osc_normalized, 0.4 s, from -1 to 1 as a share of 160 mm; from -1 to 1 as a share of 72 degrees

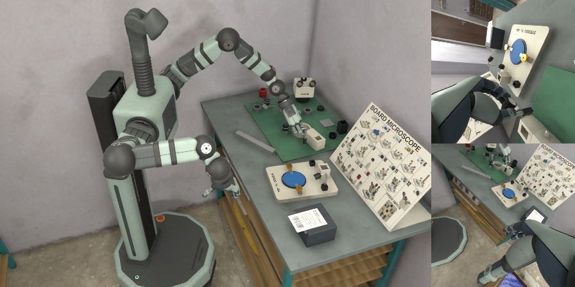R 379 -307 253, -48 5 -88, 71 60 -35, 81, tips 13 -10 103, 18 89 104, 3 90 105, -11 90 102. L 609 214 136, 41 22 -89, -40 92 4, 16, tips 12 -24 104, 19 -53 105, 5 -54 105, -8 -36 47. Base. Camera 589 -1182 1209, -18 75 -64, 98 21 -4

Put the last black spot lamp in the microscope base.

[0.000, -0.003, -0.001, 0.000, 0.000, 0.000, -1.00, 0.000, 0.000, 0.000, 0.000, 0.000, 0.000, 0.000, 0.000, 0.000, 0.000, 0.000, 0.000, 0.198, -0.492, 0.014, -0.013, 0.013, -0.030, 0.96, 0.000, 0.000, 0.000, 0.000, 0.000, 0.000, 0.000, 0.000, 0.000, 0.000, 0.000, 0.000, 0.000, 0.000, 0.000]
